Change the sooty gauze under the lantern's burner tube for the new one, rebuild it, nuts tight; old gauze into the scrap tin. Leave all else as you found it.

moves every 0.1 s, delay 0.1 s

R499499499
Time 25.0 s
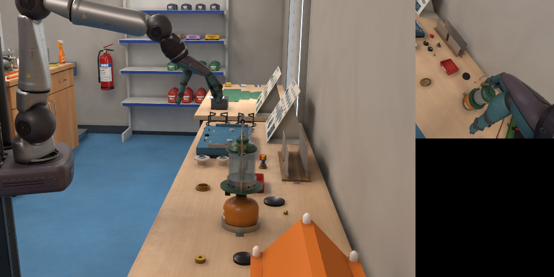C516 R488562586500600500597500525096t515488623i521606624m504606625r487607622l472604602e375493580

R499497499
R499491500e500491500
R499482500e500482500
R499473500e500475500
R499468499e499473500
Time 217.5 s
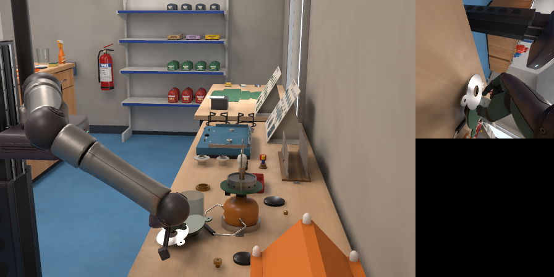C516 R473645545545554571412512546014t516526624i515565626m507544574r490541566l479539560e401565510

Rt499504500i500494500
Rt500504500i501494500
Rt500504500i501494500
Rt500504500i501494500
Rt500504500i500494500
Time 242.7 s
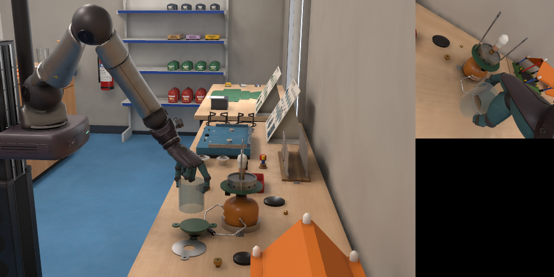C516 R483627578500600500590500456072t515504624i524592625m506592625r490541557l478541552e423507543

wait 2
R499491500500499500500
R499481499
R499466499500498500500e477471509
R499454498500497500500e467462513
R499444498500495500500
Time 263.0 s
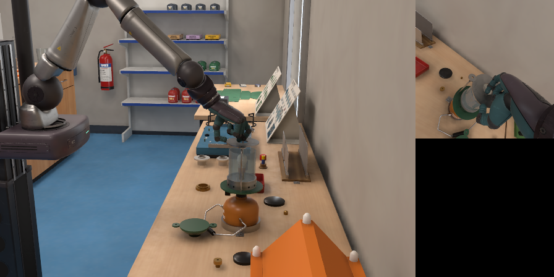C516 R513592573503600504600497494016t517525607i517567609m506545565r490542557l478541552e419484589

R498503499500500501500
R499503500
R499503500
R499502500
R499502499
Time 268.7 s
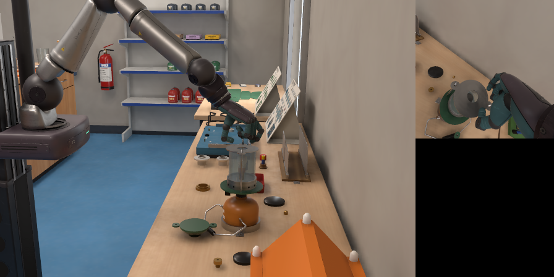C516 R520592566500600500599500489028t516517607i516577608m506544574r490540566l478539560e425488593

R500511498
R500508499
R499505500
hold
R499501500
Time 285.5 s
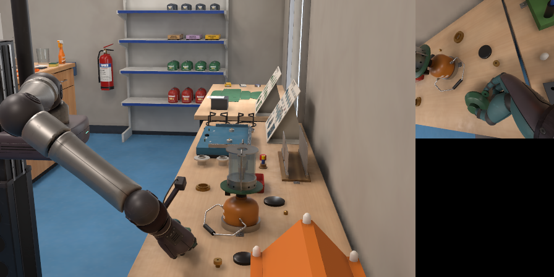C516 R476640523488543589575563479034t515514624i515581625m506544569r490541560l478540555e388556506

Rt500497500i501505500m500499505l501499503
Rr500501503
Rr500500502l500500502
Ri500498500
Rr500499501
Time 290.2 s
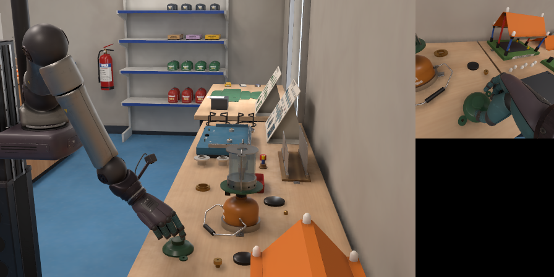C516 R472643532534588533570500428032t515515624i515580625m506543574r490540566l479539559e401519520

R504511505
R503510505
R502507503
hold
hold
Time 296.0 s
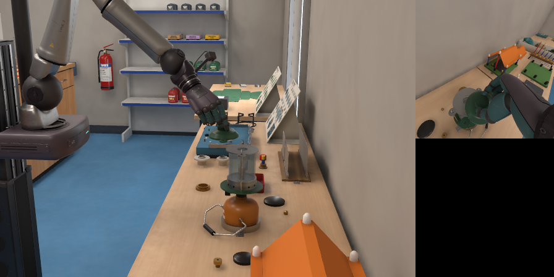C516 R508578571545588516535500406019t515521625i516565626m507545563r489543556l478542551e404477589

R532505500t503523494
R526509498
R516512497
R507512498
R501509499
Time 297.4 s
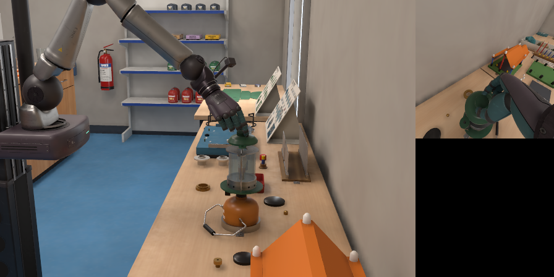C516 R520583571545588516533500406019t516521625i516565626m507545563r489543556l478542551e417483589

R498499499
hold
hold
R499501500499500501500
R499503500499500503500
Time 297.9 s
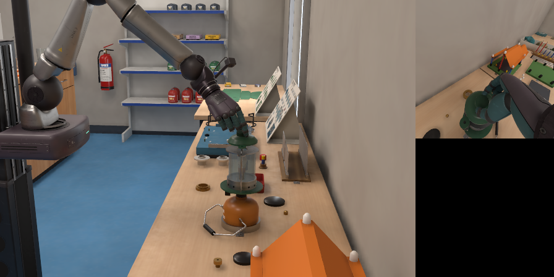C516 R520583571545588515532500405019t516521625i516565626m507545563r489543556l478542551e417483589

R499504500
R499503500
R499502500
R499502500
R499503499
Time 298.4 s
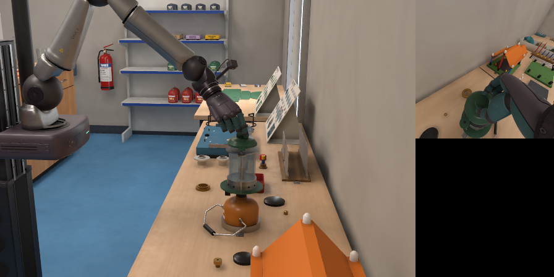C516 R520584571543589514532500405019t516521625i516565626m507545563r489543556l478542551e418484588

R499503499
hold
hold
hold
R498501499
R499502499
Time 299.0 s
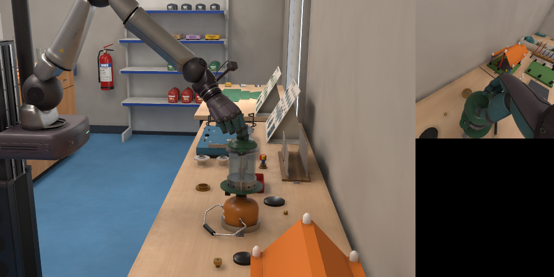C516 R520585571543589514532500405019t516521625i516565626m507545563r489543556l478542551e419484588

R499504500
R499504500
R499504500
R498503499
hold
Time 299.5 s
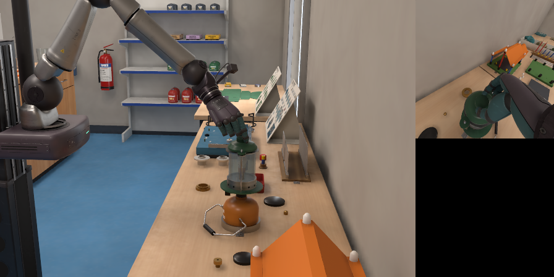C516 R520587571543589514532500405019t516521625i516565626m507545563r489543556l478542551e420485589

hold
hold
Rt502518496i502484495
R499500499500499500500t501506499i501494499
R499500499500500500500t500499500i500501500
Rt500497500i500503500
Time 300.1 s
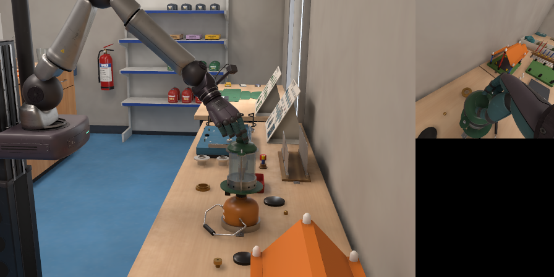C516 R520588571543589514533500405019t516521625i516565626m507545563r489543556l478542551e420485589

R499499500t500495500i500505500
Rt500489500i500516499m500499505r500498504l501498503
Rt500493500i500512499m500499506r500499503l500499503
Rt499499500m500500506r500498506l501498505
R498496499t499503500i499500500m499500506r500500504l500499503
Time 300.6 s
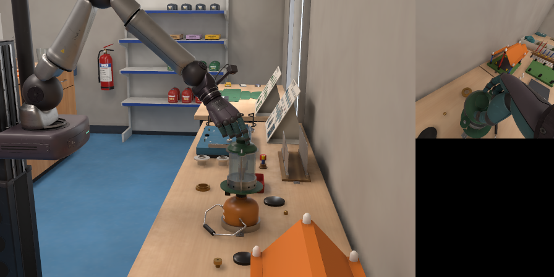C516 R520588571543589514532500405036t516511625i516579626m507544567r490541559l478540553e420485589

R496493498m499500505r500500504l500500503
R494490497r500500502l500500502
R492487497m500500502r500500502
R490481497r500500502l501500501
R487474496l501500501
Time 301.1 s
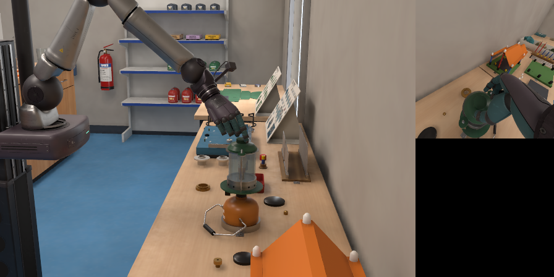C516 R519585571543589514533500405033t515514625i515579626m506544573r490541564l478539558e418484588

R484470494r500499501
R483468494r500499501
R486471495l500500501
R489477496
R493486497
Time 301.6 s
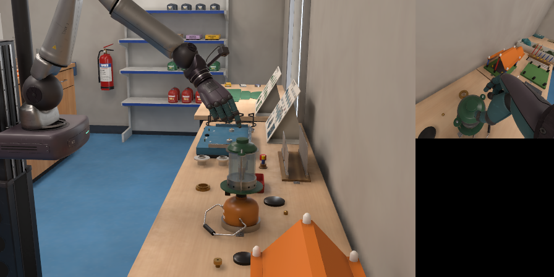C516 R513573569543589514532500405033t515514625i515579626m506544574r490540566l479539559e407478587

hold
hold
hold
R495505498499496500500t500506500i500494500
R491512496497490500500t500512500i500488500
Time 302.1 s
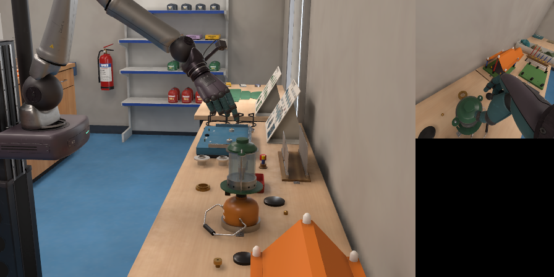C516 R512570568543589514533500405033t515514625i515579626m506544574r490540566l478539560e404477586

R485522493494481501500t500505500i500495500
R481529491492475502500t501507499i501493499m500500499r500500499l500500499
R480530492492475502500t500504500i500496500m500500501r501500500l501500500e503501507
R482526494494478502500t501506499i501492499m500500499r500500499l501500499e505502505
R485523496495482502500t501513497i502486497m500500497r500500497l500500498e504502494
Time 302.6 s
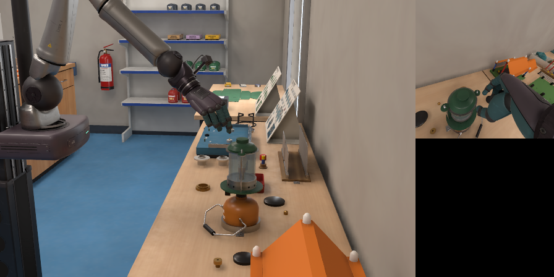C516 R505580565536592517558492419016t515525624i515568626m506544574r490540566l479539559e404477586

R486521495495483502500t500501500i500501500m500500501r499500500l500499500e502503475
R485523494495482502500t499497501m500500502r500500501e500506458
R485524493494479502500e498509445
R485526493493477502500l500500501e496513438
R484529493492474502500t500499500i499501500
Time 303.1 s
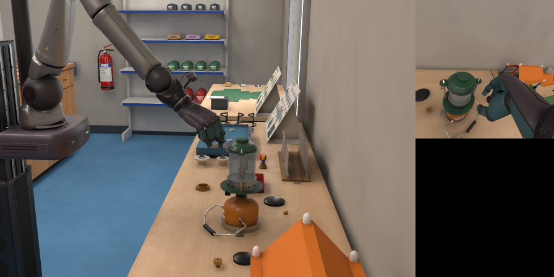C516 R499591563528594519578489439013t515527624i516567625m506544574r490540566l479539559e405478576

R483534492491470502500
R482538490490466502500
R483541489490464502500
R484542489490464502500
R486542489490464502500
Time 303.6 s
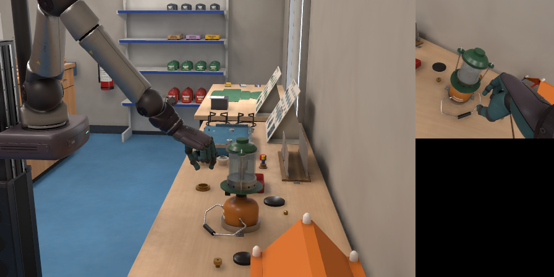C516 R492607560516598515598487483014t515527624i515567625m506544574r490540566l478539560e402490546

R487543489489464503500
R488543489489464503500
R490541492490469502500
R495538495493476502500
R500534500495484501500
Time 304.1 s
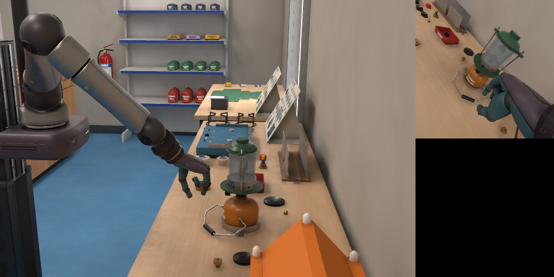C516 R487625555506600505594492534014t515527624i515567625m506544574r490540566l478539560e399512523

R505532503497491501500
R508528506
R509525506
R507518505
hold
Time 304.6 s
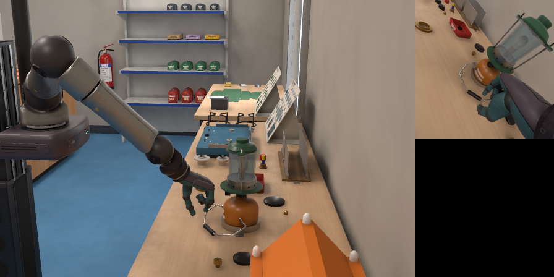C516 R489638556504600503590495544014t515527624i515567625m506544574r490540566l478539560e405524519

hold
hold
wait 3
R500499502
hold
hold
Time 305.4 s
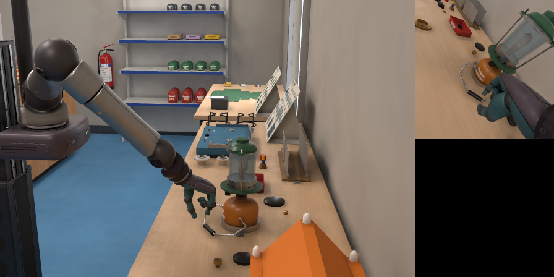C516 R490640557504600503590495544014t515527624i515567625m506544574r490540566l478539560e407526519

hold
R499500501
R502505503
R505510505
R509514507
R510515507
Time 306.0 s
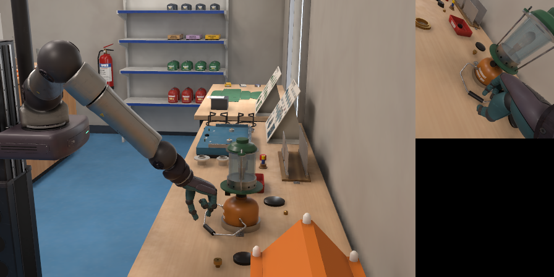C516 R491642558504600503590495544014t515527624i515567625m506544574r490540566l478539560e408527519

R509515506
R507515506
R506514504
R505513504
R504512502
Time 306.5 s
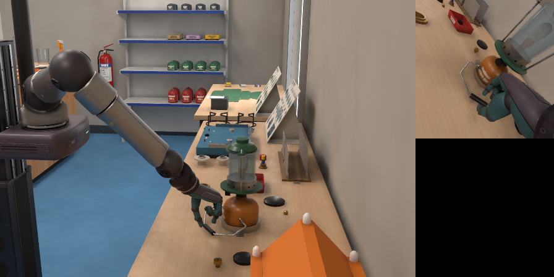C516 R495649560504600503590495544014t515527624i515567625m506544574r490540566l478539560e414533520

R502511502
R500510501
R500508501
hold
R499502501
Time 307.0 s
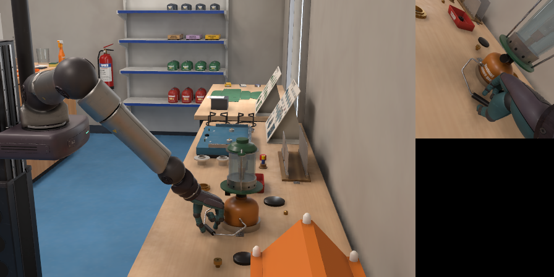C516 R496653560504600503590495544014t515527624i515567625m506544574r490540566l478539560e416537520

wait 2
Rt500505500i500495500
hold
Rt500505500i500495500
R499501501500500499500t500505500i500495500
Rt500505500i500495500
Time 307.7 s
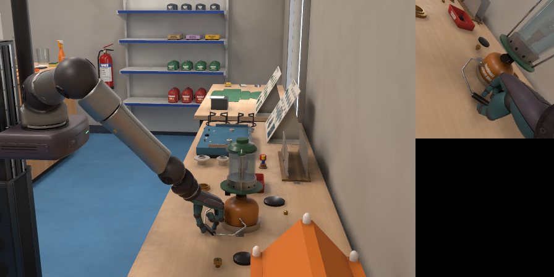C516 R496653560504600502590495544009t515529625i515563625m506544574r490540566l478539560e417537520

Rt500506500i501495500
Rt500506500i501494500
Rt500503499i500498499
Rt501509497i501493497m500500499r500500499l500501499
Rt501515495i502488495m500500497r500500497l501500497
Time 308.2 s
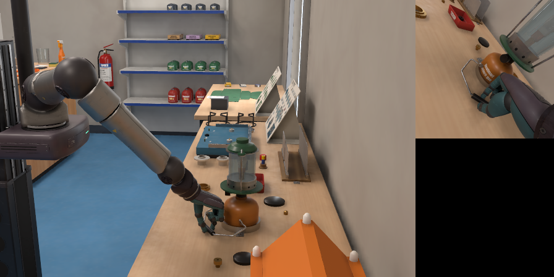C516 R496653560505600502590495544004t515532625i516558626m506544574r490540566l478539560e417537520

Rt502518494i503485494l501501497
Rm500500497r500500497
R498501500m500500497r500500497l501500498
R495500499m500500497l500500498
R492499497m500500497r500500497l500500498
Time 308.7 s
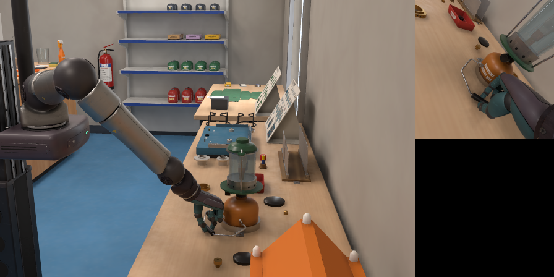C516 R496653560505600502590495544002t515534624i517557625m506544570r490540561l479540556e416537520

R489499496
R487499494500499500500m500500497r500501497l500501498
R484499493500498501500
R481498491499495502500m500500497l500501498
R481498488498491502500m500500497r500501499l500501498
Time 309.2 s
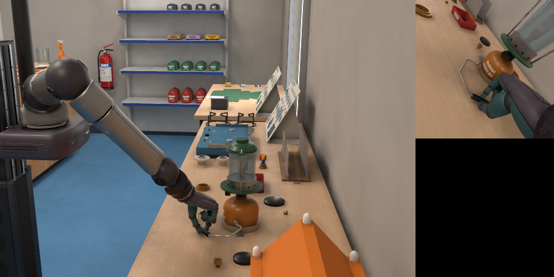C516 R491653558504600502589495545001t515534624i517557625m506544566r490541558l478541553e412537518

R483498486498487502500
R487499483497483503500
R490499481497480504500t503516495m500501499r499501499
R492499481496478504500
R492499481496478504500
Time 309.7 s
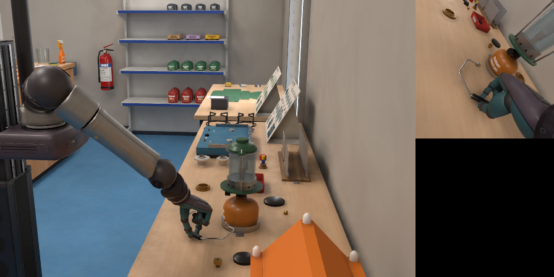C516 R485653551500600499577501564002t515534624i517557625m506545563r490542556l478542551e404541513

R493498481496478504500
R493498481496478504500
R493498482495478504500
R492499482494478504500
R492499481493478503500
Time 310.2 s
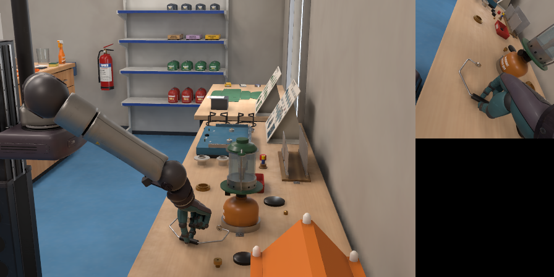C516 R482652542496600491552510585002t515534624i517557625m506545562r490542556l478542551e402546511

R492499481493478503500
R491499481493478503500
R491499481492478503500
R491499481492479502500t504516495r500501499
R493499483493481502500
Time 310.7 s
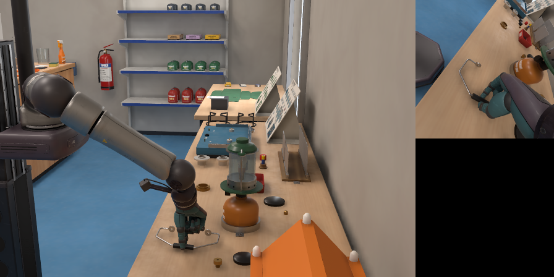C516 R478652533496598479521521596002t515534624i517557625m506545562r490542556l478542551e405546512

R494499486495485501500
R496499491496490501500
R497499496
hold
hold
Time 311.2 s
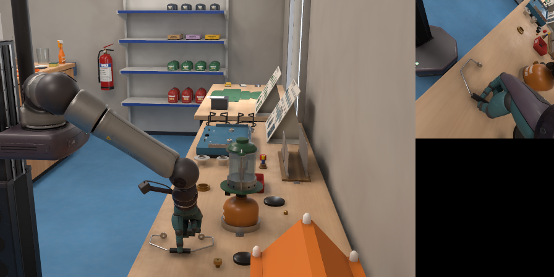C516 R477652528499596473504527596002t516534624i517557625m506545562r490543556l478542551e407545514

hold
R499501501
R499502501
R499502501
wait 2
R499501501500499500500t501508498i500493498
Rt500501500i500501500
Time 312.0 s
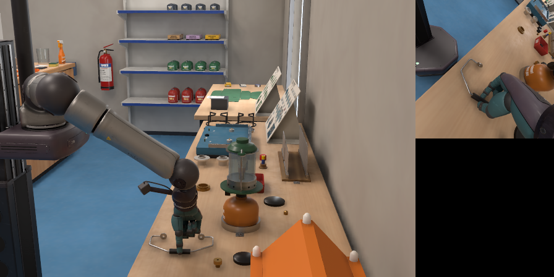C516 R477653528499596473504527596002t516534624i517557625m506545562r490543556l478542551e408545514

Rt500498500i500503500
Rt500497499i500505500
Rt500491499i499512500m500500502r500499502l500499501
R499499501500501500500i498515501m500497504r500497503l501497503
R499495502t500495500i498516501m500500505r500498506l501498505
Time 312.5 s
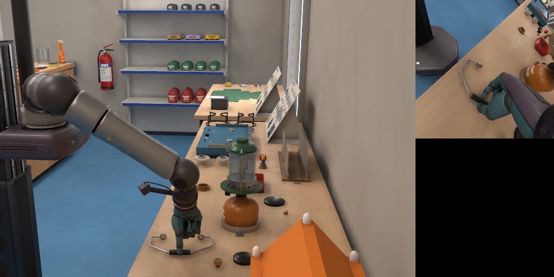C516 R477653528499596473503527596008t516528624i517558624m506545563r490542556l478541551e408546514

R499490504t499499500i497515502m500499507r500499504
R500486504501502500500t499501500i497512501m500500506l500500502
R500483504503504499500i499504501m500500505r500500502l500500502
R500479502506508498500i501495500r500500502
R499477501509513498500i501493500m500500502r500500502
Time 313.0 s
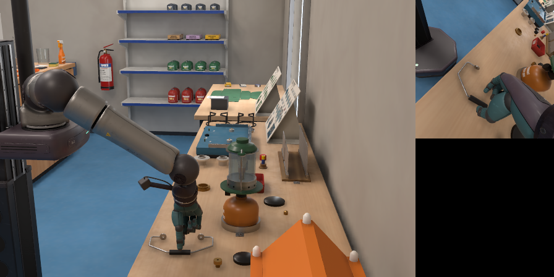C516 R477649529498597474505526596021t515524624i514577625m506543572r490540562l478539556e407543514

R499476500511516497500i501494500r500500502l501500502
R499476500511518497500r500500502
R499476500512518497500r500500502
R499476500512518497500l500500501
R499480500510516497500
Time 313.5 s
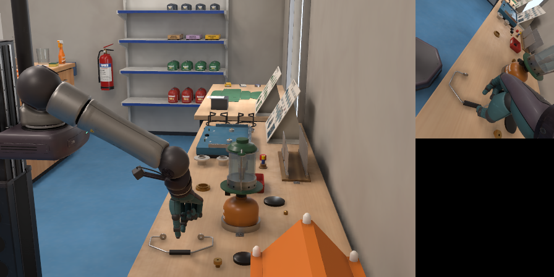C516 R477639530498599489528511595017t515524624i515570626m506543574r490540565l479539559e397541510

R499484500508513498500
R499490500505508499500
hold
hold
R499499501
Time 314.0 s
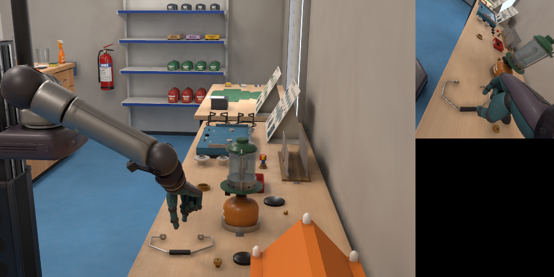C516 R477633530500600500544500590017t515524624i515570626m506543574r490540566l479539560e390541509

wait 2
R499499500500507500500t500488500i500512500
R499499500500515500500t500485500i500515500e487496498
R499499498500526500500
R499499498500534499500
R499499497499539500500
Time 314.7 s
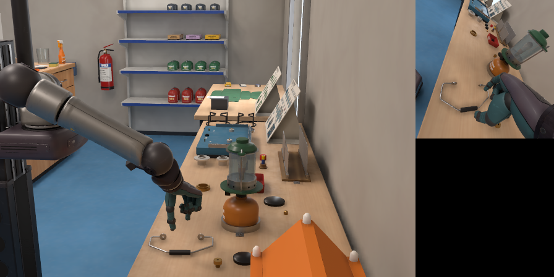C516 R477633530500600501557500583037t515511624i515583626m506543574r490540566l479539560e387539508

R499498498499541500500
R499498497500541500500
R499498498500541499500
R499499497500541499500
R499499498499541500500
